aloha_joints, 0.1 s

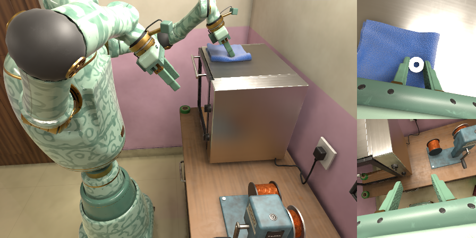R joints 152 39 -105 134 -108 94 -115, 377 -135 1258, 59 -1 -81, -2 -100 0, 61. L joints 88 26 -50 85 100 -130 89, 621 186 1212, 52 0 -85, -1 -100 0, 29. Torso joints 369. Camera 371 -726 1557, 1 80 -60, 100 -5 -4
[1.529, 0.452, -0.868, 1.483, 1.742, -2.276, 1.546, 0.26, 2.652, 0.677, -1.838, 2.342, -1.891, 1.636, -2.010, 0.55, 0.369]

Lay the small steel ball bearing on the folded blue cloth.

[1.528, 0.452, -0.868, 1.482, 1.741, -2.275, 1.544, 0.38, 2.652, 0.677, -1.838, 2.341, -1.891, 1.636, -2.011, 0.55, 0.369]
